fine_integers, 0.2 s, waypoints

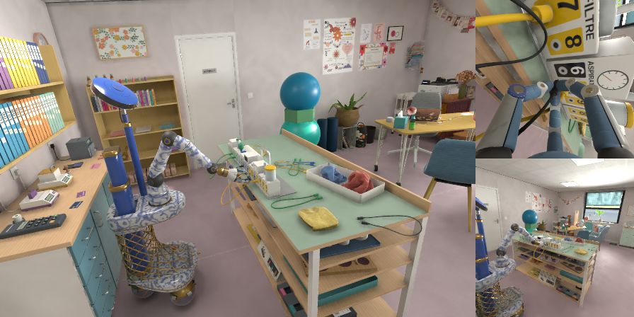R 657 -178 908, 89 -8 -46, 27 -71 65, 7, tips 0 -11 145, 10 6 145, -11 7 145. Base. Camera 256 -1672 1660, 21 91 -36, 96 -26 -8
65746,-17833,90799,21961,8309,12912,723,0,-1100,14473,991,555,14470,-1051,672,14474,0,0,0

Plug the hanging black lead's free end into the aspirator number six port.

65812,-17818,90574,21961,8234,12933,888,0,650,13473,-1159,-645,12870,1198,-728,12874,1,-1,0
